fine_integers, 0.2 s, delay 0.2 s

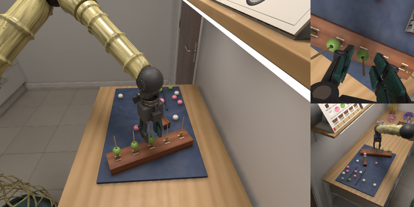R 338 -758 134, 0 0 -100, 72 -70 0, 44. Base. Camera -141 -918 647, 77 23 -59, 29 -96 0
33757,-75810,13402,28912,12254,-74,4430,0,0,0

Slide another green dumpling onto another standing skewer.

36017,-75292,20473,28544,13100,-27,4429,1,2,3
